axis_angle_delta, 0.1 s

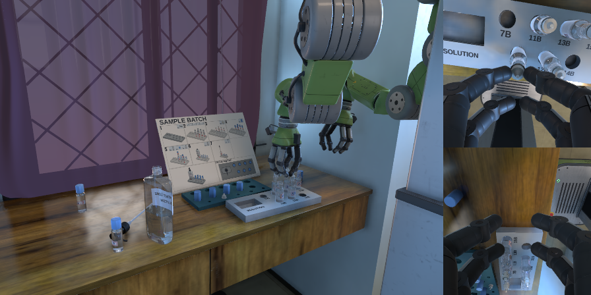R 418 -260 921, -2 21 -98, -100 -5 1, 30, tips 18 -23 146, 18 23 146, -18 23 147, -18 -23 147. L 370 15 885, 1 1 -100, 12 -99 -1, 11, tips 18 14 146, 18 -13 146, -18 -9 145, -18 11 145. Base. Camera -347 646 1206, 85 -47 -25, -48 -88 1

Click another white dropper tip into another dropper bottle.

right position: 0.0 0.0 0.0; gripper: 2.9; thumb: 0.0 0.0 0.0; index: 0.0 0.0 0.0; middle: 0.0 0.0 0.0; ring: 0.0 0.0 0.0
left position: -0.3 -0.3 -0.4; rotation: -0.14 0.67 0.73 0.7; gripper: 0.0; thumb: 0.0 -0.8 -0.3; index: 0.0 1.1 -0.4; middle: 0.0 0.8 -0.3; ring: 0.0 -0.8 -0.3
base: 0.0 0.0 0.0
